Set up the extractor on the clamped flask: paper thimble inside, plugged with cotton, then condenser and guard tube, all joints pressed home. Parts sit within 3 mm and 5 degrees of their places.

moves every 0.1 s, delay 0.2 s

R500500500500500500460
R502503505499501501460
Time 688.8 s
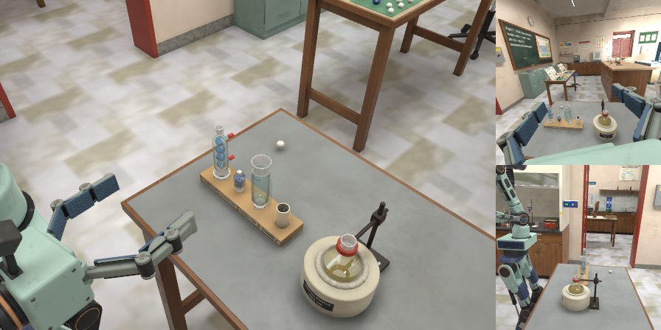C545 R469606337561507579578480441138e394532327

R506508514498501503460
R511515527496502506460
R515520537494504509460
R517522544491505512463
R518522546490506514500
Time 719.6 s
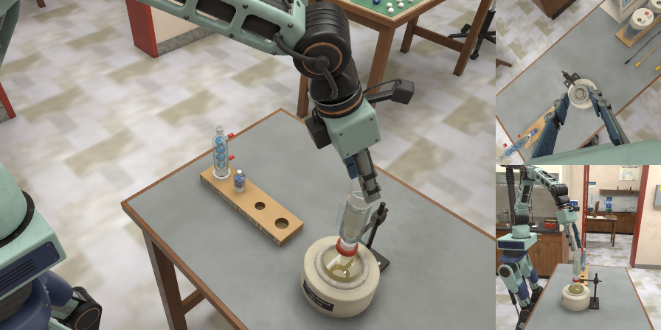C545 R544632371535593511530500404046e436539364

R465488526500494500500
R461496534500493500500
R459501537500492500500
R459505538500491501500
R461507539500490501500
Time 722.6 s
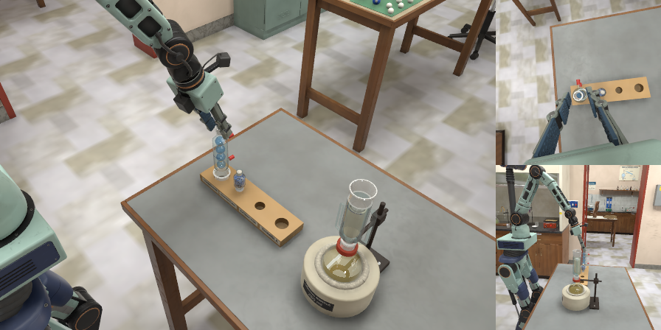C545 R478667446523593529579500438038e419534388

R500500500500500500475
hold
hold
hold
hold
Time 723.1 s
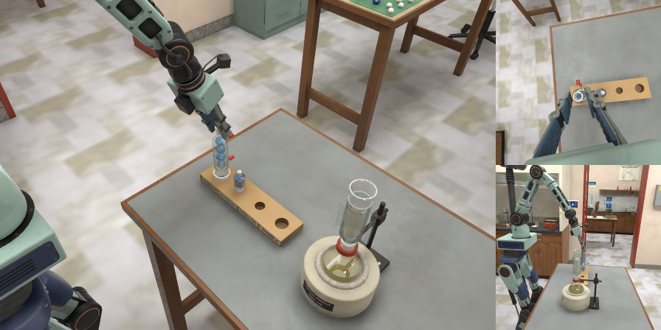C545 R478667446523593529579500438032e420535388

hold
hold
hold
R500490500
R500479500
R500466500
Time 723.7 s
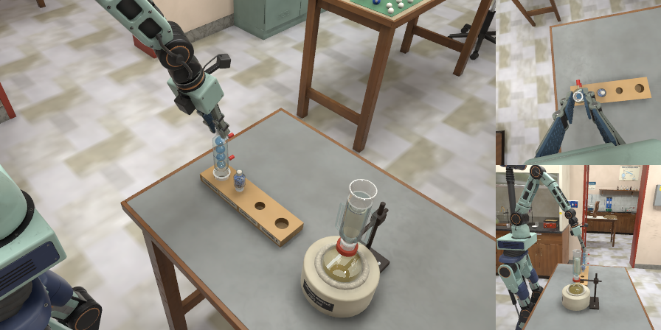C545 R478667446523593529579500438021e420535388

R500458499
R504453495
R509454489
R516456481
R522459474
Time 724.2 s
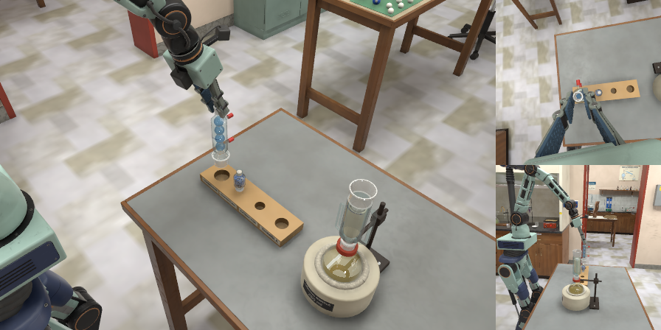C545 R479649446523593529579500438021e409529382

R526462470
R527464468
R527466467
R528467467
R529468467
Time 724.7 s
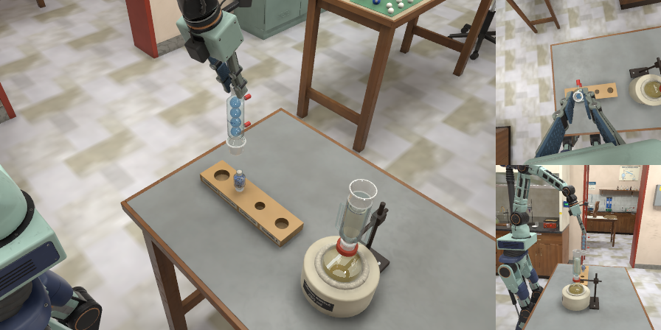C545 R491627432523593530579500438021e404526373

R529470466
R529470465
R529471465
R530473465
R530474465
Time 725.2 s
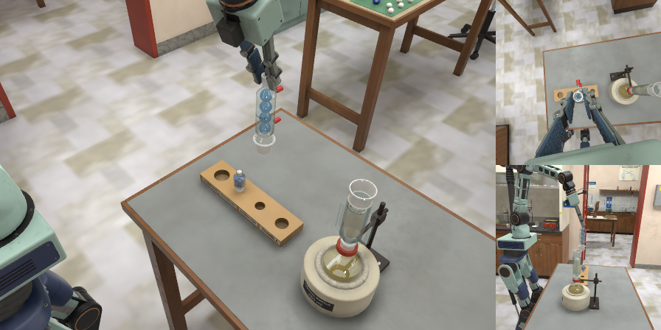C545 R507610414523593530579500439021e407527371

R531474463
R531475464
R532477463
R532479463e533515489
R533481461
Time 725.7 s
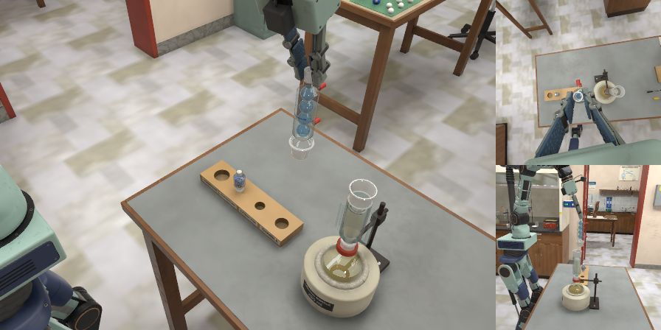C545 R524596395523593530579501439021e420531370

R533486461
R529495467
R523503473499500499500
R514506484
R506506494
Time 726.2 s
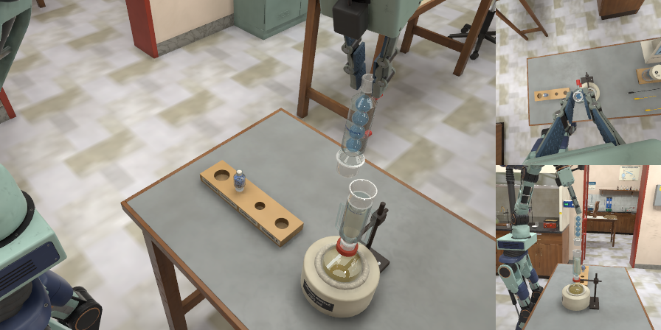C545 R541588375522593530579501439021e440542364

hold
hold
hold
hold
R500500500
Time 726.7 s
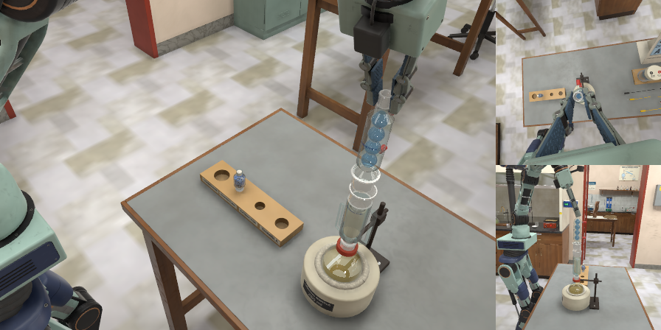C545 R545590371523593530579500439021e444545362

R500502500
R500504500
R499505500
R499506500
R500505499500500499500
R500505500
